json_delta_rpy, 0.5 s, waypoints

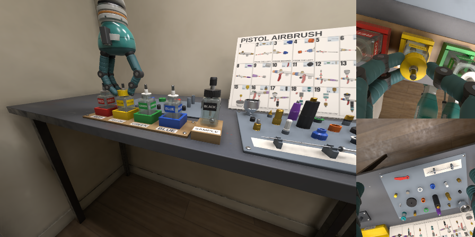R 352 -119 260, 0 0 -100, 0 100 0, 126, tips 0 -75 146, 12 74 147, -12 74 147. L 361 364 83, 0 0 -100, 40 -92 0, 23, tips 0 19 145, 12 -21 146, -12 -20 146. Base. Head 34 20. Camera 169 53 122, 77 53 -35, 56 -83 0

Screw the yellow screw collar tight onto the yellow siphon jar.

{"right": {"position": {"x": 0.1, "y": -0.1, "z": -0.1}}, "left": {"position": {"x": -2.4, "y": 1.0, "z": -0.2}, "rotation": {"roll": -0.2, "pitch": 0.3, "yaw": -67.4}, "grip": 0.06, "thumb": {"thumb_x": 0.0, "thumb_y": -20.5, "thumb_z": -8.7}, "index": {"index_x": 0.0, "index_y": 16.6, "index_z": -5.7}, "middle": {"middle_x": 0.0, "middle_y": 17.6, "middle_z": -6.7}}, "base": {"forward": -0.2, "left": -0.1, "turn_left": 0.0}}
